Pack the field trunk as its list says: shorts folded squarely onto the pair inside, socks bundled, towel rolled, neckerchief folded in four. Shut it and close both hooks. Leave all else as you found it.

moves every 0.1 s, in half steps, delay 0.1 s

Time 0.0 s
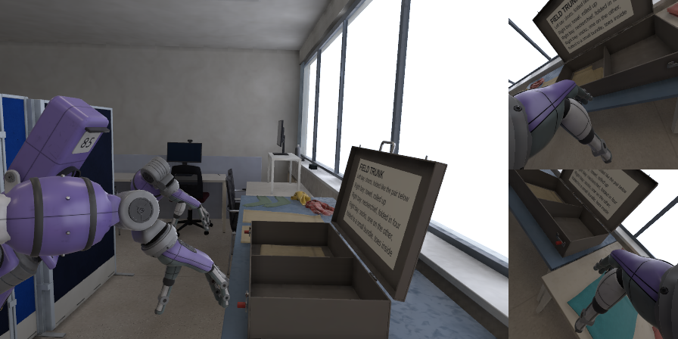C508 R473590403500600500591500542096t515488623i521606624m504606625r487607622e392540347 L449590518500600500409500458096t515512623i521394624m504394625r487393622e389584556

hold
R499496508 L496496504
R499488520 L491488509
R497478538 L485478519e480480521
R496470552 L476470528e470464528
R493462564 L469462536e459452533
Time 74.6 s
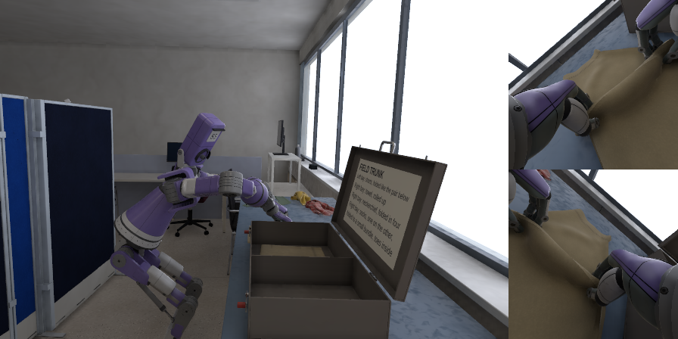C508 R540637647501600500598499519005t516541622i521560624m505561624r487559622e479562581 L539637694501600499401501516004t516458622i520439625m504440624r487440622e475593763

Ri499480492m500491497 Lt504471485
Rr501498500 L500512502
Lm500509496
Rr500497500 Lt504471484i500521492r500504500
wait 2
Rt505530484 Lm501510496
Lr501503499
Ri503479492 Lt505470484
hold
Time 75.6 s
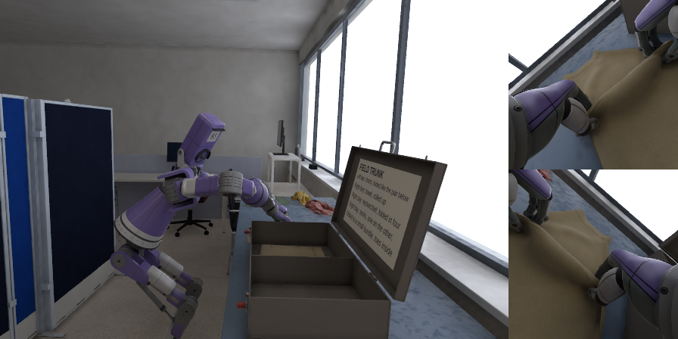C508 R539637647501600500598499519004t515541622i517560624m504560624r487557622e479562581 L539637694501600499401501516003t515458622i518439625m505441624r487442623e475593763

Rm501491496 Lr500503499
Li502522491
hold
hold
hold
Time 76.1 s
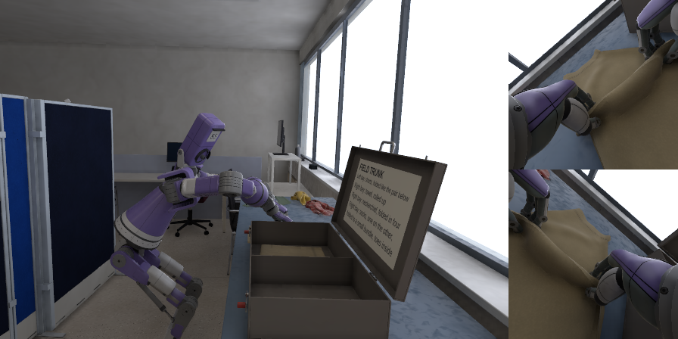C508 R540637647501600500598499518004t519540622i525559625m505560624r487557622e479562581 L539637694501600500401501516003t519459622i525440625m505441624r487443622e475593763

Li494520491r500503499
R498510502 L500510500
R498502502e500506498 L500502500
R498492502e498510494 L500492502i500522491
R500482500r501498499e497508492 L500480502m500509496
R500470500 L502468500
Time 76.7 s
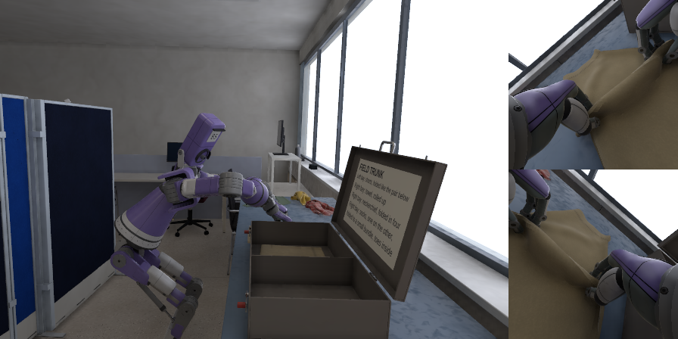C508 R540636647500600500598500519004t519540623i525559625m505560624r487557622e479563580 L539636694500600500401500516002t517458622i519439625m505442624r487445622e475593763

R500462500 L500462498
R500460502500500502500t501531483 L500462498t502469484
R500460502 L500460500502500502500m500510496
R502458500 L500458500
R500458500m500490496 L502458498t502469483r501502500
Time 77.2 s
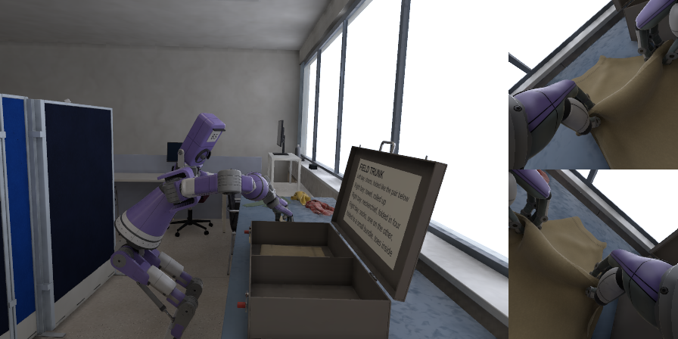C508 R539627647500600500598500519003t518541622i525558625m505560624r488556622e477559580 L539627694499600500401499516002t518458623i521439626m504442624r487445622e476588763

R500458500 L500460498i498523490
R500460502 L500460500m501511495
R502462500500500502500 L500462500i501524490
R500466500 L500468498e504478496
R500474500 L500474498i504523491
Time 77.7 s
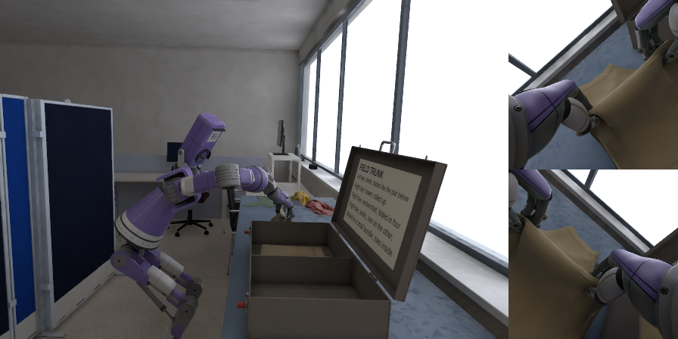C508 R540616647499600500598501519003t518541622i525558625m505559624r488556622e476554580 L539616694499600501401499516001t517457623i515439625m503443624r488446622e477584761

R500482500 L500482500
R500488502 L500490500
hold
R500500500
hold
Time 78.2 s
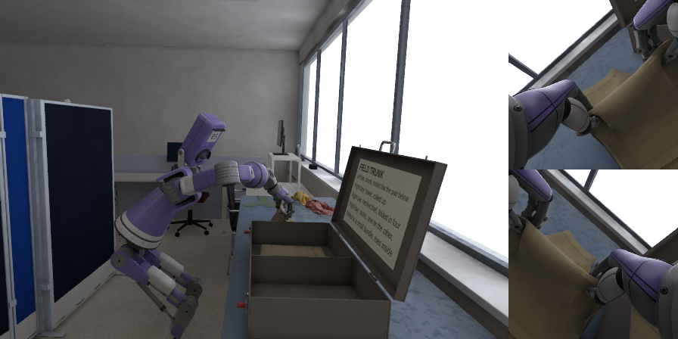C508 R540612647499600500598501519003t518541622i525558625m505559624r488556622e475552580 L539612694499600501401499516001t517458623i516440625m504443624r488446622e478581761

hold
R500488500e498502496 L500488500
R500476500500500498500 L500474500500500498500
R500462500500500496500 L500460500500500496500
R500448500500500494500 L498450500500500496500
R498438500500500494500 L498440500500500496500
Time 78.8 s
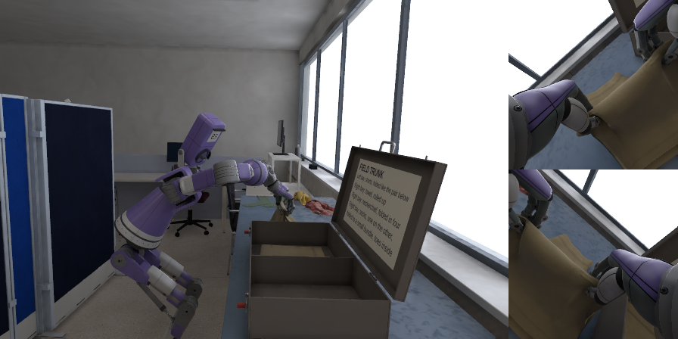C508 R540606647501600500598499519003t518541622i525558625m505559624r488556622e474551579 L539606694501600501401501516001t517457623i516440625m504443624r488446622e478579761

R498432500500500494500 L500432500500500494500
R500430500500500494500 L500430500498500494500
R500430500500498494500e490480501 L500430500498500494500e500462496
R500430502500498494500e492482503 L500430500500500494500
R500432500500500494500 L500432500500500494500
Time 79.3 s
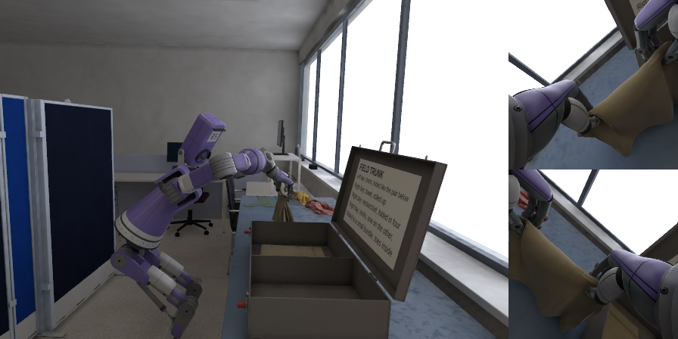C508 R540588647506600500598494519003t518541622i525558625m505559625r488556622e471545579 L539588694506600500401506516001t517457623i516439625m504443624r488446622e478571759

R502432500501500492500 L502432500501500492500
R502430500499500490500 L504430500501500488500
R504432500499500488500 L504432500501500486500
R504432500501500486500 L504432500501500486500
R506432500501500484500 L504432500499500486500i504524490
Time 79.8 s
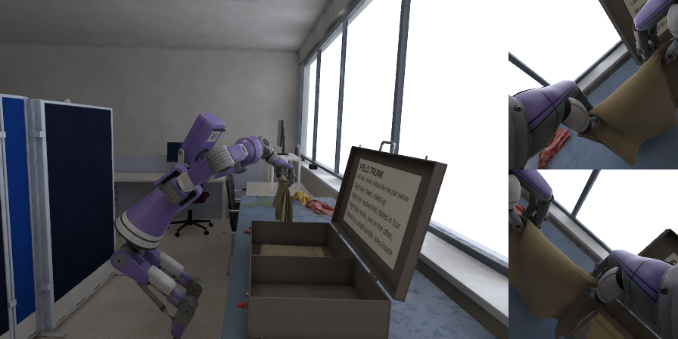C508 R541570648515599500597485519003t518541622i525559625m505560625r488556622e467538581 L540570694515599500402515516001t517457623i516439625m504443624r488446622e478563757

R506432500499500484500e492484505 L506430500499500486500e494466494
R506432500499500486500 L506430500501500486500r500501500e493462491
R504432500501500486500r500498500 L506432498501500486500
R504430500501500486500 L506432498501500484500
R506432500501500486500 L504434500499498484500
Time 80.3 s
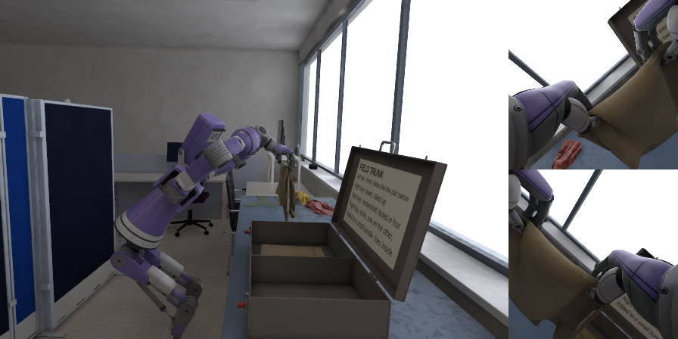C508 R543552648528596500594472519003t518541622i525559625m505560625r488555622e465534582 L542552693528596500405527516001t517457623i517439626m504443625r488447622e477554754

R506442500501500488500 L504440502499498488500
R504450500501500488500 L504450500501500490500
R502462500501500492500 L504462500501500492500
R502476498500500494500 L502476500500500494500
R500486500 L500486500
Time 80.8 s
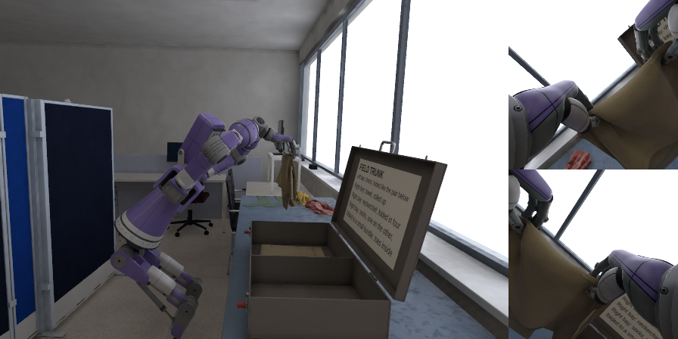C508 R544539648537593501591464519003t518541622i525559625m505560625r488555622e462529585 L544539694537593501408536516001t517457623i517439626m504443625r488447622e477548751

hold
hold
hold
hold
hold
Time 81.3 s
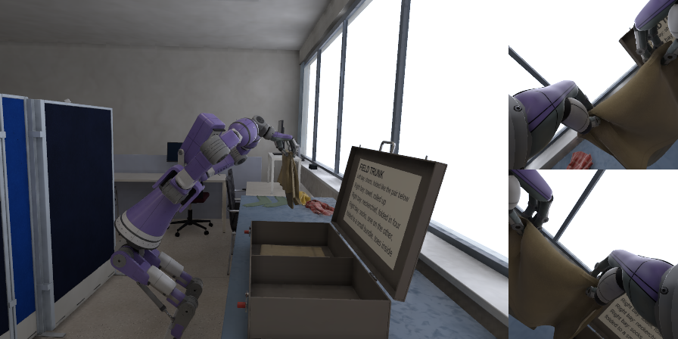C508 R544538648538593501591463519003t518541622i525559625m505560625r488555622e462529585 L544538693537593501408537516001t517457623i517439626m504443625r488447622e477548751

R500500500
hold
hold
hold
hold
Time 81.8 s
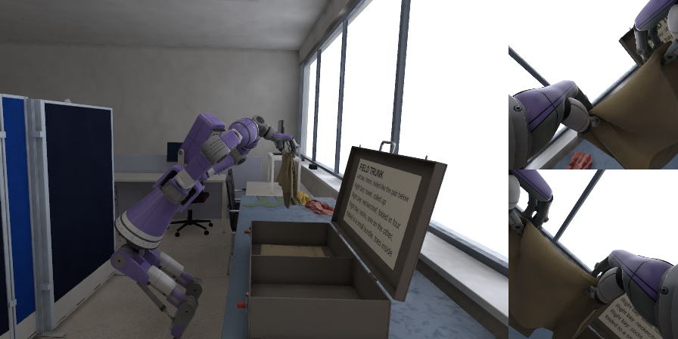C508 R545538648538593501591463519003t518541622i525559625m505560625r488555622e462529585 L544538693537593501408537516001t517457623i517439626m504443625r488447622e477548751

hold
hold
hold
hold
hold
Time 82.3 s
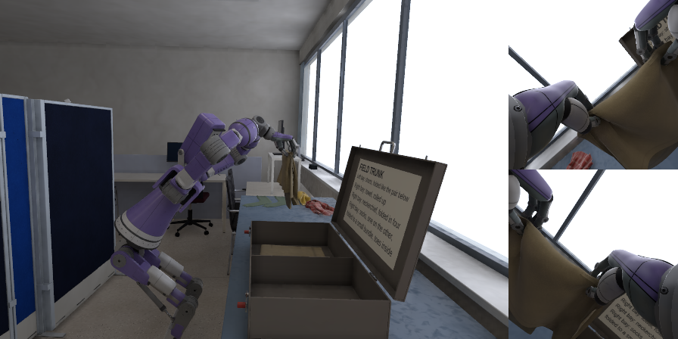C508 R545538648538593501591463519003t518541622i525559625m505560625r488555622e462529585 L544538694537593501408537516001t517457623i517439626m504443625r488447622e477548751

hold
hold
hold
hold
hold
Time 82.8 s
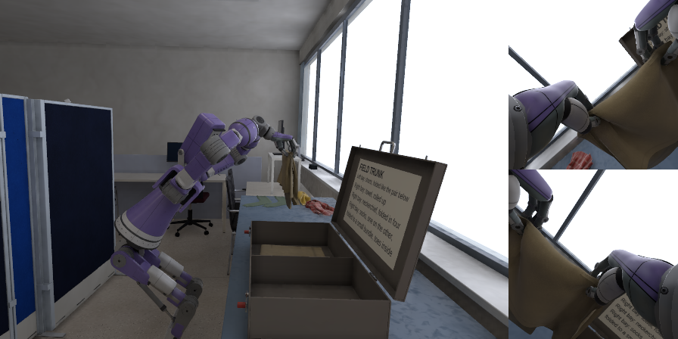C508 R545538648538593501591463519003t518541622i525559625m505560625r488555622e462529585 L544538694537593501408537516001t518457623i517439626m504443625r488447622e477548751

B500498500
B500495500
B500492500
B500489500
B501485500
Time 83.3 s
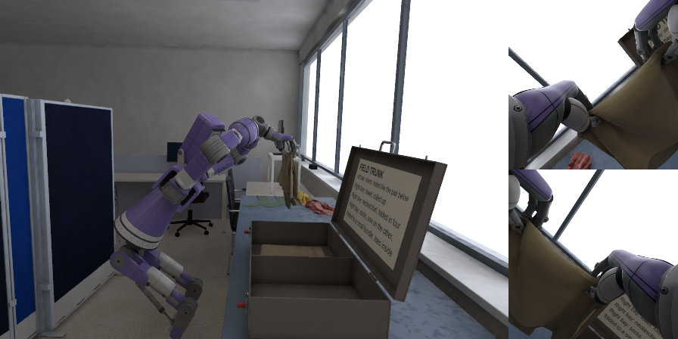C508 R545538645538593501591463519003t518541622i525559625m505560625r488555622e462529583 L544538691537593501408537516001t518457623i517439626m504443625r488447622e477548749

B501481500
B500478500
B500475500
B500472500
B501470500
